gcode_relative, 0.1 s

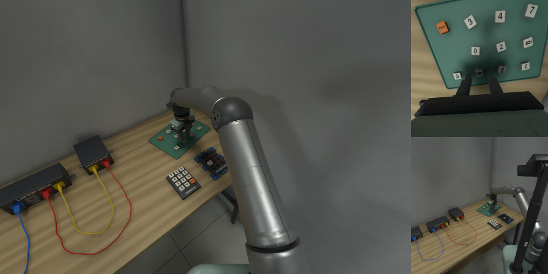R 657 256 41, 0 0 -100, 77 -64 0, 37. Base. Head 0 45. Camera 14 151 682, 71 0 -71, 1 -100 0

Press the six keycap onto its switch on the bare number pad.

G91 G1 X-0.1 Y0.1 Z-1.4
